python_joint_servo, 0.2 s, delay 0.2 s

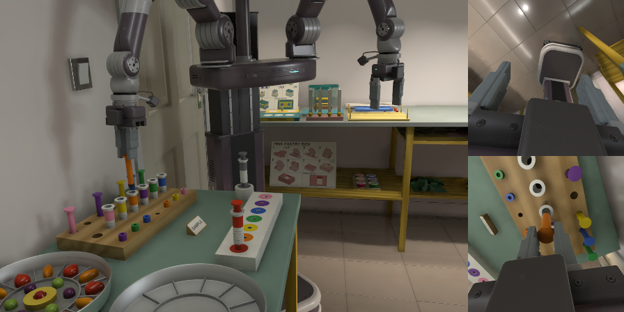R joints 63 43 22 90 -1 20 0, 260 -577 193, 4 -9 -100, -88 -47 1, 23. L joints 2 29 24 101 0 26 -2, 436 203 251, 0 0 -100, 0 -100 0, 94. Torso joints 871. Base. Camera 1252 -848 450, -83 49 -27, 52 85 -5
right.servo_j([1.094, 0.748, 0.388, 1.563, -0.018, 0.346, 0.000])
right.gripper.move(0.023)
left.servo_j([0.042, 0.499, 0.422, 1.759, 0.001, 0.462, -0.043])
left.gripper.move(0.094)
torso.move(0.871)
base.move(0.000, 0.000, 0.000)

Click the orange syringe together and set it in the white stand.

right.servo_j([1.091, 0.846, 0.409, 1.501, -0.023, 0.289, 0.007])
right.gripper.move(0.016)
